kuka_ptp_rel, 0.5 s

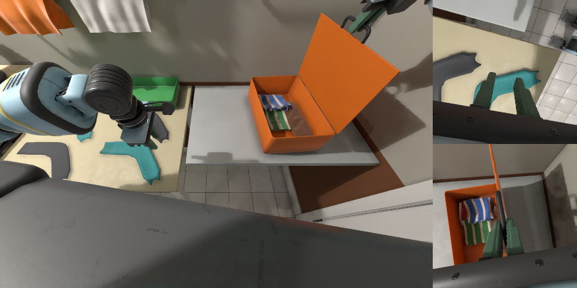R joints 116 28 -50 66 53 -100 8, 705 -285 1148, 51 -4 -86, 24 -95 19, 8. L joints 98 59 -72 132 77 -96 -10, 405 248 918, 12 2 -99, -98 -18 -12, 30. Torso joints 408. Base. Head 9 57. Camera 182 11 1300, 53 9 -84, 16 -99 0

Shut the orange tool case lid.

R: PTP_REL {A1 -1.39, A2 -2.93, A3 -1.95, A4 5.90, A5 -2.96, A6 -2.44, A7 6.32}
R: GRIP(5.8)
L: PTP_REL {A1 -0.04, A2 0.08, A3 0.00, A4 -0.01, A5 -0.01, A6 0.07, A7 -0.08}
